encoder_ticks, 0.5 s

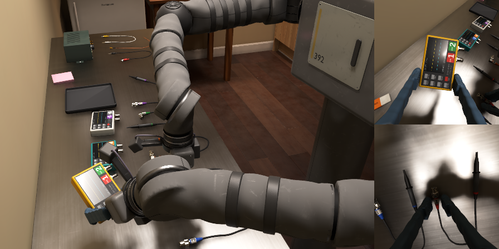R joints 87 12 -101 86 -120 94 56, 520 18 874, 0 0 -100, -17 -98 0, 20. L joints 78 35 -85 75 -84 54 -57, 688 62 953, 26 -69 -68, -94 -35 0, 69. Camera 750 601 1490, -33 -77 -55, -92 40 -1
3036,2187,904,3030,678,3116,2690,20,2934,2444,1082,2905,1093,2664,1405,69

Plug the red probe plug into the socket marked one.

3033,2187,902,3029,677,3113,2691,0,2934,2444,1083,2905,1095,2664,1403,59
